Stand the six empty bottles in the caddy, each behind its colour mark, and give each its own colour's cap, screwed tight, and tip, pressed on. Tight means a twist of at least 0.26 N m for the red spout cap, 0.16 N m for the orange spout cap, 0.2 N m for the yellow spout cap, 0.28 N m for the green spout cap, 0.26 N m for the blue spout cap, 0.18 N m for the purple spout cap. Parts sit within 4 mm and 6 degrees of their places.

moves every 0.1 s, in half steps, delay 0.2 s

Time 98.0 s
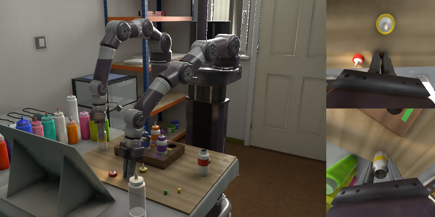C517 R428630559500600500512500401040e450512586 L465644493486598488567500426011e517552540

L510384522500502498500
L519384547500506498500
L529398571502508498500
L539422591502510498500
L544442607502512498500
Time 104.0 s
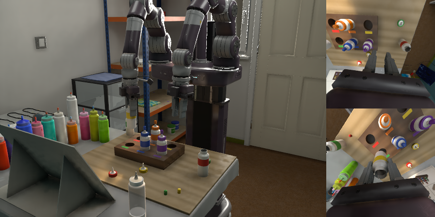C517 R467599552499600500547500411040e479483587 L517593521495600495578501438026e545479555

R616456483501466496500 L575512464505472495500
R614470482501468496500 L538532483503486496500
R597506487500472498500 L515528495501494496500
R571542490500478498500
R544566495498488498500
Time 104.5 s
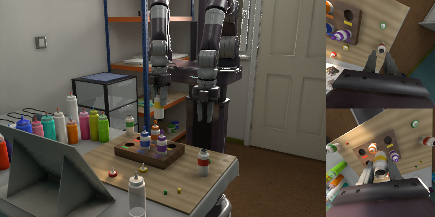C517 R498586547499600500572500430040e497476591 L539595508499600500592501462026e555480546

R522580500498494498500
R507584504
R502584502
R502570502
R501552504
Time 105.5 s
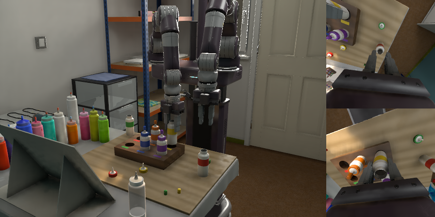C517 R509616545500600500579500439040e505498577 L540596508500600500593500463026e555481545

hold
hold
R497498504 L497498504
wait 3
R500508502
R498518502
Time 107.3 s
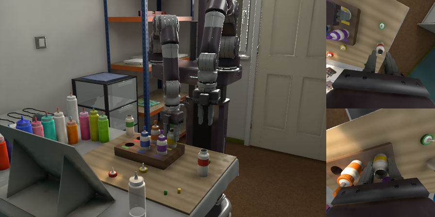C517 R508628544500600500579500439040e505507573 L540596508500600500593500463026e554481545

R499500504500500500516
hold
hold
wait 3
R498464500498476500500
R495428493498450500500
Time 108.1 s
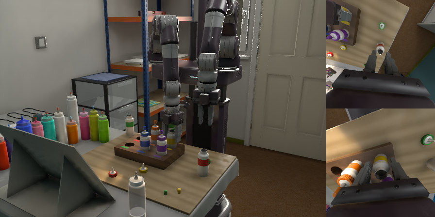C517 R508628545500600500579500439056e505507573 L540596508500600500593500463026e554481545

R478406475496432501500
R458404453496422501503
R439422429495422503500
R424448411497424504495
R417474404497422505500
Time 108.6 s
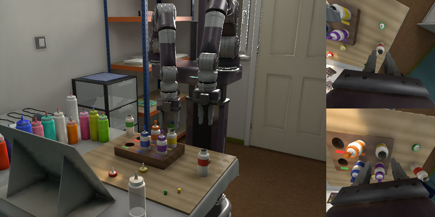C517 R504610539501600497598499481057e501494578 L540596508500600500593500463026e554481545

R419494406495428505500
R434522421495450503500
R455550440496474501500
R473570460496492499500
R485582473
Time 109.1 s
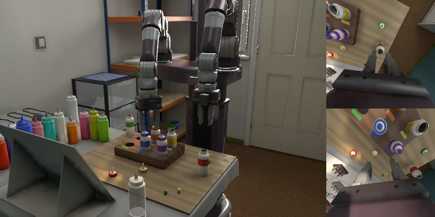C517 R484605515501600494590502544052e489504572 L540596508500600500593500463026e555481545

R493586482496502497500
R496586487
R498574491496500497500
R501556496
R500530498
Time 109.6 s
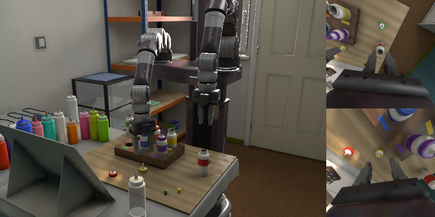C517 R480627507503600494588501547052e486530567 L540596508500600500593500463026e555481545

hold
hold
hold
R500520502500500498503
R500540500500500498494
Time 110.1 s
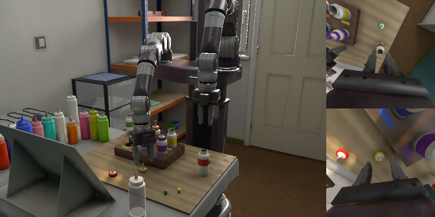C517 R479635506504600493588500547052e485539567 L540596508500600500593500463026e555481545

R500544500
R500538502498500502495
R499524504
R502508502498500500500
hold
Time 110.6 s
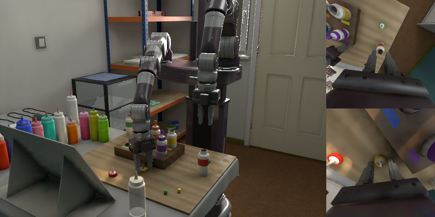C517 R479644505504600493588500547041e486552569 L540596508500600500593500463026e555481545

hold
R499498504500500500480
hold
R499498504
hold
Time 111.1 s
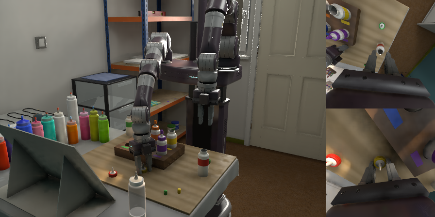C517 R480645505504600492588500547032e486554569 L540596508500600500593500463026e555481545

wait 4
R499496506
hold
hold
hold
L491480514493504503505
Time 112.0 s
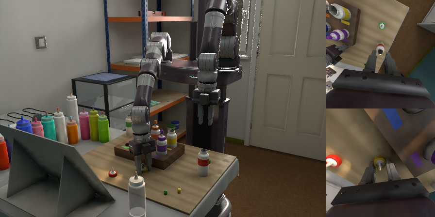C517 R479645505504600493588500547032e486553569 L540596508500600500593500463026e555481545

L478466528484510507510e504470550
L461486543469518514500e502476562
R501492506 L449516553455522522507
R500468508 L443526560452526527500
R500436510500500502500 L441526560453530531506
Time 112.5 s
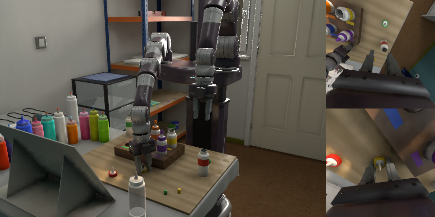C517 R479645505504600492588500547032e486552569 L535593513494599487590500456036e555477554

R501404516501500504500 L443522560459540532500
R502384521503500505500 L447518559467552534505e484550487
R509374528503500505500 L450520557471556535500e491562465
R515380536 L452526554476558536505e500580451
R536400556504506503500 L457532551480556537500
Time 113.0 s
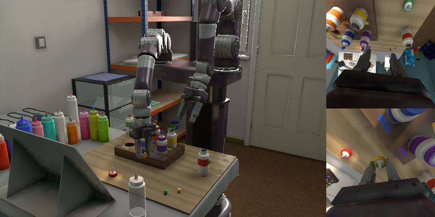C517 R480626508502600492588502547032e486526567 L520599528458581458570499428054e551484561

R556422575502514500500 L464534548484552538500
R572454590502522498500 L472546545491538527500
R583482596503526496500e525462519 L480562539495524513500e486594456
R585500597501526494500e547454528 L486574528499514506500e479592463
R578510591501526496500e547466522 L491578516502508502504
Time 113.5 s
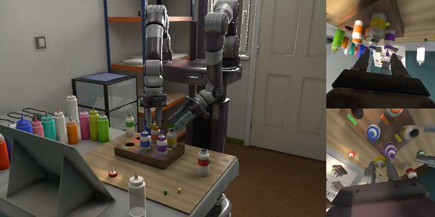C517 R491603524499600491592504538032e494495577 L509609540421556475530500405059e552508549

R552526564501526496500 L496570511
R528540534501524496500 L501556506500500498497
R511528515501516496500 L502530502
R503510507 L502510502
hold
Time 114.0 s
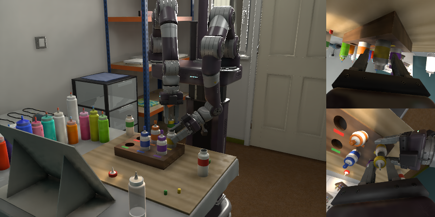C517 R508608543500600491599501515032e504490581 L507628544418554481523500403062e549529544

hold
R500498502
hold
hold
hold
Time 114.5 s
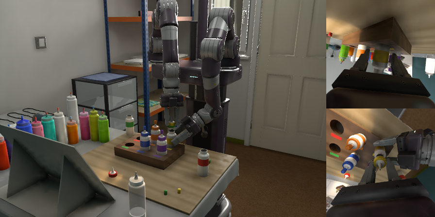C517 R509610543501600492599500512032e504491580 L507629544418554480524500403060e549530544

hold
R500516500
R500534498
R500532498
R500522500
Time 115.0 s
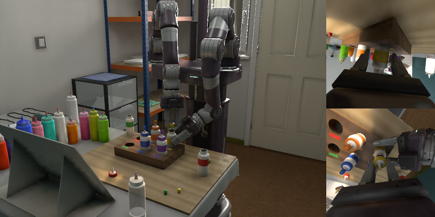C517 R509612543501600492599500512032e504493579 L507629544418555480524500403060e549530544

R500516502
R499514504
R500508502
hold
hold
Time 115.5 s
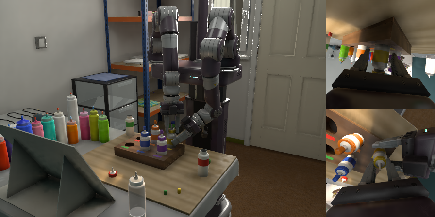C517 R509618542501600492599500512032e505498577 L507629544418555480524500403060e549530544

R500502502500500500518
hold
hold
hold
R501498504500492500495
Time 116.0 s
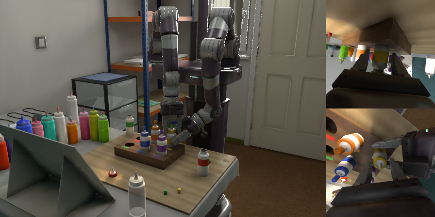C517 R509618542501600492599500512050e505499576 L507629544418555480524500403060e549530544

R498496510507456504500
R497492516513418505500
R498494512511400504500
R498498508505394503500
R499500504502392500500
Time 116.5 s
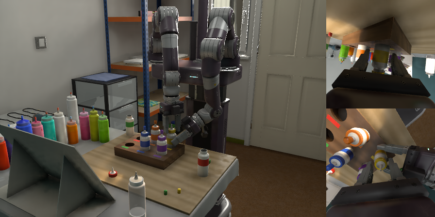C517 R508617544501600498586500551045e505499576 L507629544418555480524500403060e549530544

R500498502500392500500
R499498504500392500500
R499498504500390500503
R500500502500390498500
R500500502498390498500
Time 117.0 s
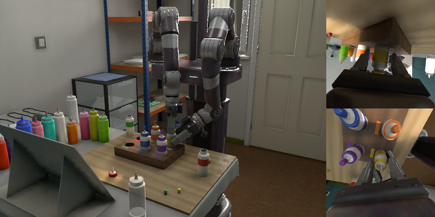C517 R508618544500600500501500600045e505499576 L507629544418555480524500403060e549530544

R500498502498390500496
R500498502500392500500
R500500502500392500500
R500500502500398498500
R499498504500436498500
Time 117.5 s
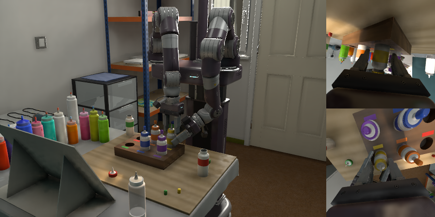C517 R508618544500600500414500551044e505499576 L507629544418555480524500403060e549530544

R499498504498478500500
hold
hold
L500502502
R500496502500500500477 L502504500
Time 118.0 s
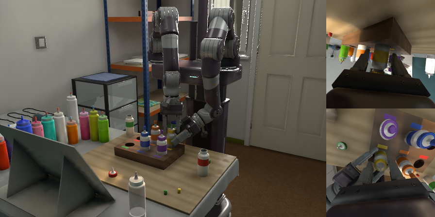C517 R508618544500600500401500514044e505499576 L507629544418555480524500403060e549530544

hold
hold
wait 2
R499500504
R499502504500508500500 L500498502498500500469
R500502502500550500500
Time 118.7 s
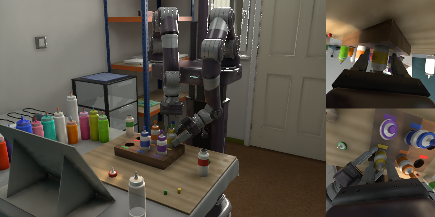C517 R508618544500600500401500514033e505499576 L507630544418555480524500403060e549531543

R500502502500594500500 L500498502500500500500
R499502504500614500500
R499502504500618500500
R499502504500618500500
R499502504500618502500
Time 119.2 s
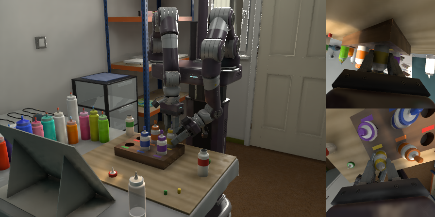C517 R508618544500600500433500574033e505499576 L507630544419555480523500403040e549531544

R499502504502616502500
R499502504500618500500
R499502504500618500500
R499502504500618500500
R499502504500618500500
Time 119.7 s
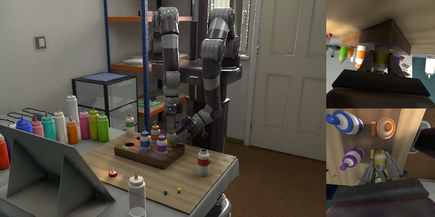C517 R508618544500600500536500593033e505499576 L507630544418554480523500403040e549531543

R499502504502618500500
R499502504502618500500
R499502504500618500500
R499502504500618500500
R499502504500618500500
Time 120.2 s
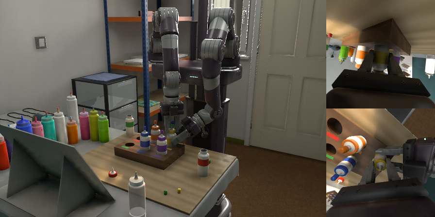C517 R508618544500600500600500510033e505499576 L507630544418555481523500403040e549531543

R499502504500618500500
R499502504500618500500
R499502504502618500500
R499502504502618500500
R499502504500618502500
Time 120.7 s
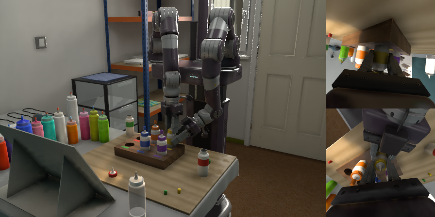C517 R508618544500600500553500415033e505500576 L507630544419555480523500403040e549531544

R499502504500618502500
R499502504500618500500
R499502504500618500500
R499502504500618500500
R501502504500610500500
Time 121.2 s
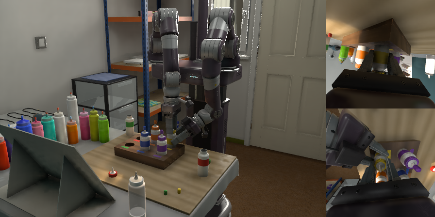C517 R508618544500600500448500415033e505500576 L507630544419555480523500403040e549531543

R501502504500570500500
R499502504500526500500
hold
hold
R501502504500500500514
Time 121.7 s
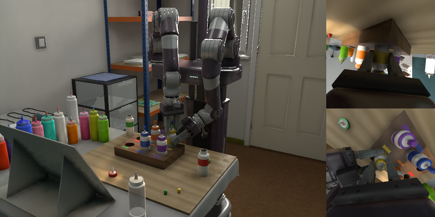C517 R508618544500600500407500463033e505500576 L507630544419555480523500403040e549531543

R501502504500500500510
hold
R500498502
R500496502500492500500
R500496502500452500500
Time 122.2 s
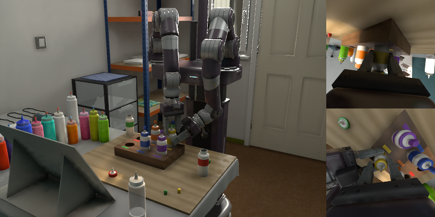C517 R509619544500600500407500463043e505500576 L507630544418554480524500403040e549531543

R500496502500408500500
R499498504500388500500
R500498502500386498500
R500498502500386498500
R500498502500386500500
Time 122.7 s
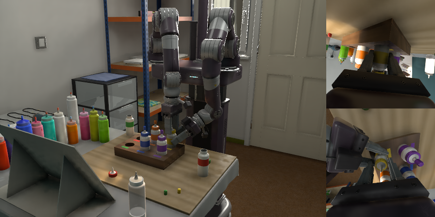C517 R509619545500600500452500412043e505500577 L507630544419554480524500403040e549531543

R500498502500384500500
R500498502500386498500
R499498504500386498500
R499500504500386500500
R500500502500384500500
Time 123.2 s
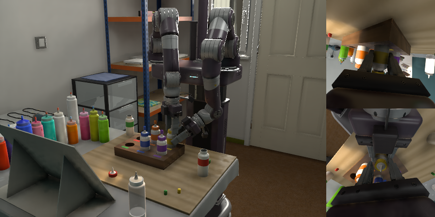C517 R509618544500600500555500417043e505500577 L507630544419554480524500403040e549531543

R500498502500386498500
R500498502500386498500
R500498502500386500500
R500498502500384500500
R499498504500384500500
